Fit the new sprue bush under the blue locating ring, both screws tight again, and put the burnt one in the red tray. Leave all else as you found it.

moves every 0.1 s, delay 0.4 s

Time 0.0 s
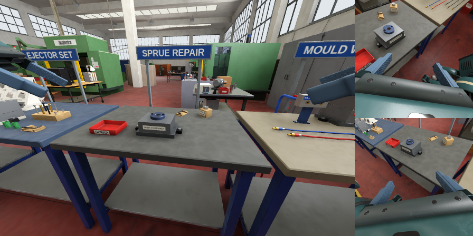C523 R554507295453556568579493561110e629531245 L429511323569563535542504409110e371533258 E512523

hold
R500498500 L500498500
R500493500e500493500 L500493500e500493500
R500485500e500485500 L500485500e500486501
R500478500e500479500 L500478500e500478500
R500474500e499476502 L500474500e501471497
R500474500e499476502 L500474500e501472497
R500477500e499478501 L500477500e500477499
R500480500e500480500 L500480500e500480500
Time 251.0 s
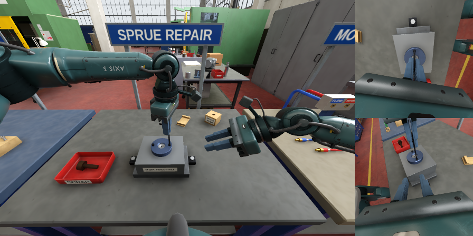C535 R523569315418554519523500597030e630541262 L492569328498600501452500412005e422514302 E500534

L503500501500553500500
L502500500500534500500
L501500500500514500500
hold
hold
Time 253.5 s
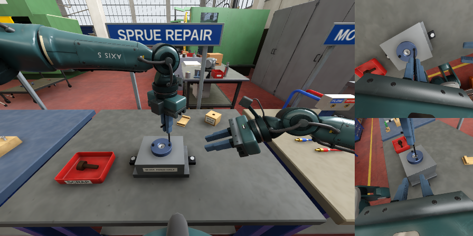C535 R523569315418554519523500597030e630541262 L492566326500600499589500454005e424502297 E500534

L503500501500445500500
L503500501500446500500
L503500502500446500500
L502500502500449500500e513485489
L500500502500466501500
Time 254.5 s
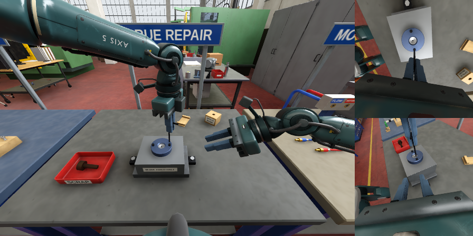C535 R523569315418554519523500597030e630541262 L495565327501600499536501593005e433489289 E500534

L500505500500501500500
L500510500500502500500
L500511500
L500508500500503500500
L500505499500514500500
L499503499500526500500
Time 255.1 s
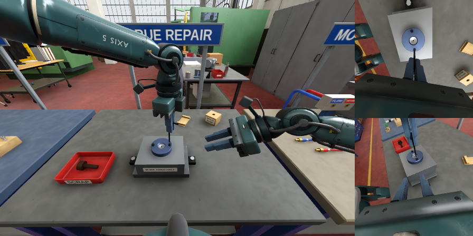C535 R523569315418554519523500597030e630541262 L495567327501600499536500593005e433490290 E500534

L499503499500537500500
L498501499500542500500
L498501499500542499500
L498501499500539500500
L498501500500533500500
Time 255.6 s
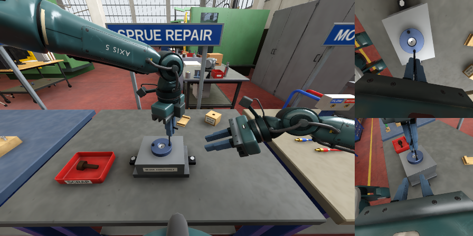C535 R523569315418554519523500597030e630541262 L495570327500600499559500581005e431493292 E500534

L499500500500527500500
L499500500500523500500
L499500500500522500500
L499500501500522500500
L499500501500522500500
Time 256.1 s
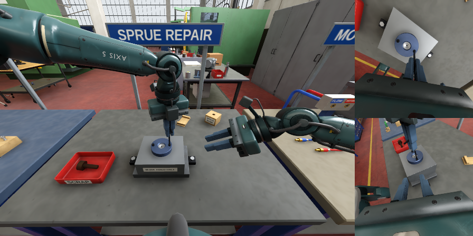C535 R523569315418554519523500597030e630541262 L494570326500600499596500527005e427498295 E500534

L499500501500522500500
L499500501500522499500
L499500501500522499500e497503501
L499500501501522500500
L499500501501521500500
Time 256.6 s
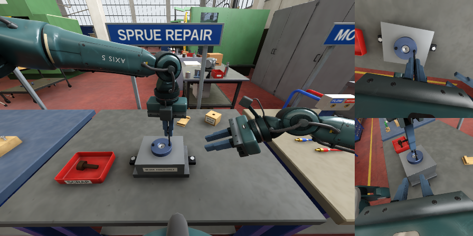C535 R523569315418554519523500597030e630541262 L493570326499600499599501486005e426502297 E500534

L499500501500521500500
L499500501500522500500
L499500501501522500500
L499500501501522500500
L500500502500522500500
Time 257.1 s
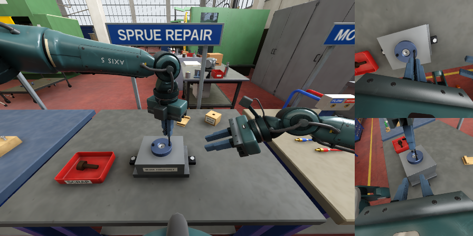C535 R523569315418554519523500597030e630541262 L492570326499600499586500449005e424504298 E500534

L500500502500522500500
L500500501500522500500
L500500501500522499500
L500500501500522499500
L500500501500522499500
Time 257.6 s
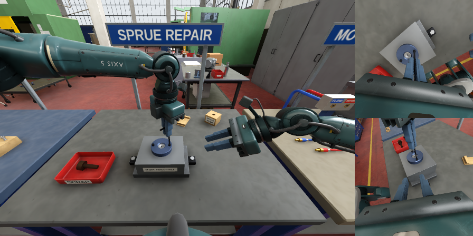C535 R523569315418554519523500597030e630541262 L492570326498600499559500419005e423507299 E500534

L500500501500521499500e499502501
L500500501500517499500
L500500501500512499500
L500500501500509500500
L500500500500508500500
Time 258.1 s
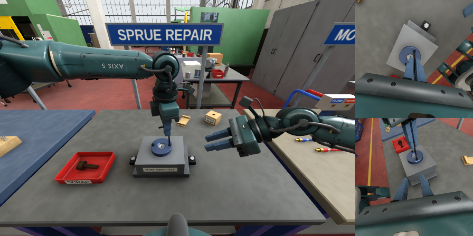C535 R523569315418554519523500597030e630541262 L492570327499600500528500404005e423509300 E500534

L500500500500508500500
L500500500500508499500
L500500501500509499500
L500500500500500500500
L500500500500496500500
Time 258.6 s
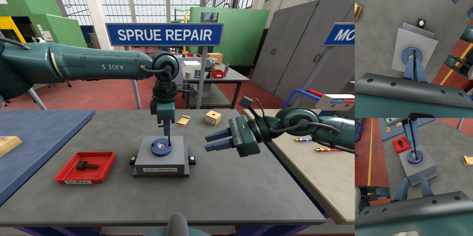C535 R523569315418554519523500597030e630541262 L492570327499600500505500400005e422510301 E500534

hold
hold
L500500500
L500500500500501500500
L500500500500507500500
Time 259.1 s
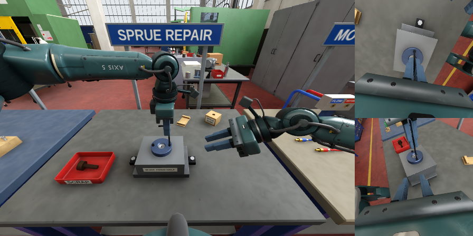C535 R523569315418554519523500597030e630541262 L492570327499600500502500400005e422511301 E500534

L500500501500514501500
L500501501500518501500
L500501501500518500500
L500501501500512500500
hold
hold
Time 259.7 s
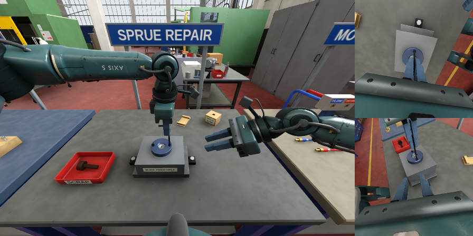C535 R523569315418554519523500597030e630541262 L492570327499600500493500400005e422511301 E500534

R500500501497502500497 L500500499500492500500
R500499503494505499497 L499499499500485500500
R499498505492508499500 L500498500500488500500
R498497506489510499500 L500497500
R498496506487512499500 L500494500
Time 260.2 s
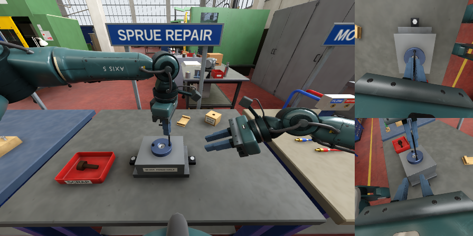C535 R523569315418554519523500597030e630541262 L492570328498600501479501402005e422512301 E500534

R499496507487512499500 L500491500
R499496507487512500500 L500489501500504500500
R499496507486512499500 L500487501500507500500
R498495507486513499500 L500487501500505498500
R498495506486513499500 L500488501499499496500
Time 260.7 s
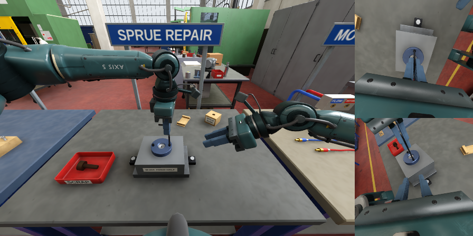C535 R522567318423559522539517591027e628538266 L492568327498600501493501400005e422511301 E500534

R498496506486513499500 L500490502498489493500e491498496
R499496507486512499500 L501493504497481491500e488498495
R499496506486512500500 L501494504497478490500
R498495506487512500500 L501495504498478490500
R498495506487512499500 L501494504498478490500
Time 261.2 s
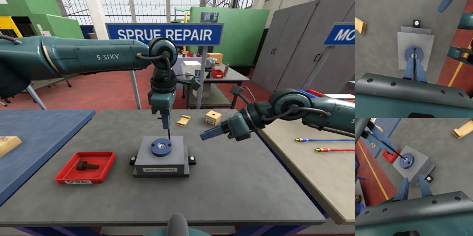C535 R522565321428565523556535575027e626535270 L492562328501600500487500401005e421510300 E500534

R498495506486512499500 L501494504497478490500
R498496506486513499500e492488508 L501494504497477490500
R499496506486513499500e491487508 L501494504497477490500
R499495506487512499500 L501493505498478490500
R498495505486512499500 L500494505497478490500
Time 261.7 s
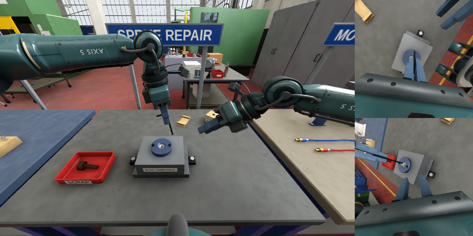C535 R521563325434572521571552547027e621530276 L492559330520598500528494404005e413510297 E500534

R498496506486512499500 L500494505494479489500
R498495506487512499500 L501493504492480489500
R499496506488514499500 L501493504490481489500
R499496505490514499500 L501494503490482490500
R499497504494509499500 L500496502493489493500
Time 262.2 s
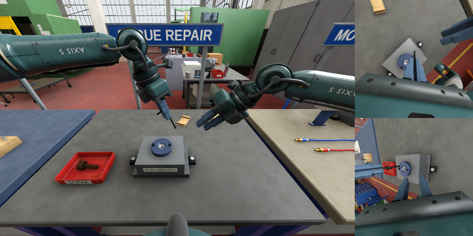C535 R520561328439578515579559515027e616524281 L493555333536593506562481424005e406511294 E500534

L500499500498496497500e498498497
hold
hold
R499498502497506499500 L500497502496493496500
R499497505493513498500 L500494504491485491500
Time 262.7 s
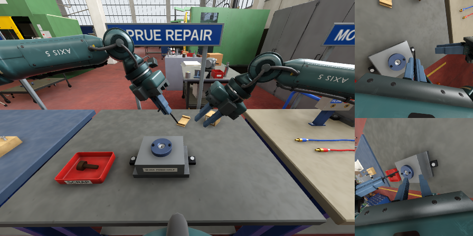C535 R519559330443581513581558490027e613521283 L493553334549587505575460447005e403513292 E500534

R498495507491516498500 L500493504489481489500
R499495507491516498500 L500493504489481489500
R499495507491516498500 L501494504489481489500
R499495507491516498500e489485503 L501494505489482489500
R498495506491516498500e489485503 L501495504491485490500
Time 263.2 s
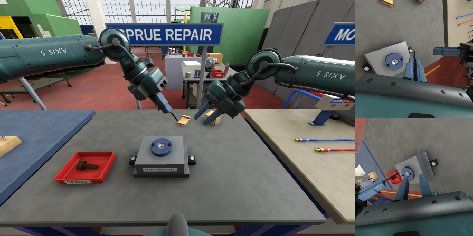C535 R519557331446583514580555476027e611518284 L493551335556583505578450462005e400513290 E500534

R499495506492516497500 L503497504493487492500
R499496506491516497500 L507503503495491495500
R499496507491516498500 L510508503497495497500
R499495507491516498500 L511510503498498498500
R499495506491516498500 L510509502
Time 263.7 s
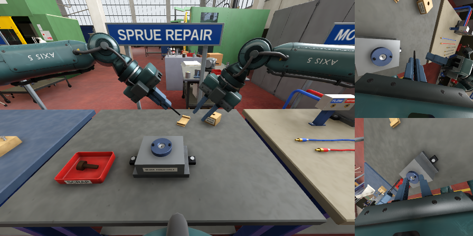C535 R518555335454587515570546446027e605512286 L494548337568572511573432497005e395515288 E500534

R498495505491516498500 L506506501
R498495505492516498500
R499495506492516497500
R499496506491516497500 L500500500
R499496506491516498500
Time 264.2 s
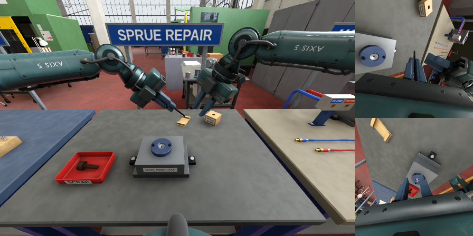C535 R518553338461591512552532421027e599507288 L498552339570570512570429505005e398516290 E500534

R498495505492515498500
R496497504493513498500
R492500503494510499500
R487504501496507499500
R484507500498504499500
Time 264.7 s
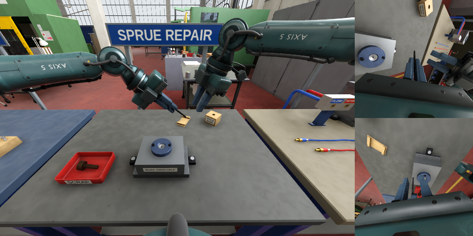C535 R517550341468595507528517405027e592503291 L499552339570570512570429505005e398516290 E500534

R484508499499502500500
R486507499
R492505500
R497502500
hold
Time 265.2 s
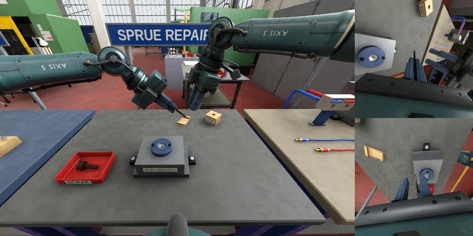C535 R511552342471596504514508401027e585502294 L499552339570570512570429505005e398516290 E500534

hold
R494504498
R488508496499499500500
R485510496
R486508498
R490506499
